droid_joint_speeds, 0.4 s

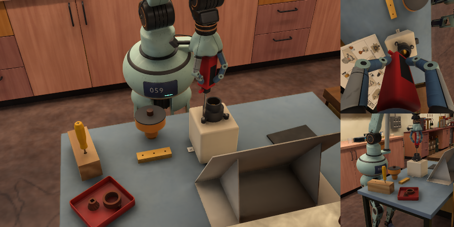R joints -18 8 101 -1 64 -125, 413 139 317, -2 2 -100, -80 60 3, 38, tips 0 -22 144, 18 19 145, -31 6 146. Torso joints 261. Base. Camera 1325 11 886, -79 2 -61, 4 100 -3

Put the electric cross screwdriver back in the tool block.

[0.40, -0.16, 0.15, 0.06, 0.00, -0.17, 0.84, 0.000, 0.000, 0.000, 0.003, -0.007, -0.002, 0.003, 0.008, -0.002, 0.000, 0.000, 0.000, 0.000]
